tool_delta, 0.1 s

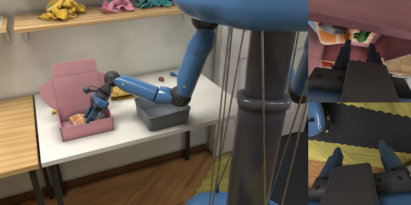R 669 841 1523, 0 100 0, 18 0 98, 81. L -331 745 1224, -55 80 -22, 37 0 -93, 37. Base. Camera 1584, -1 48 88, 100 3 0

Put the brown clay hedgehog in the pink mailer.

R500500500500500500500 L494500466501503497506
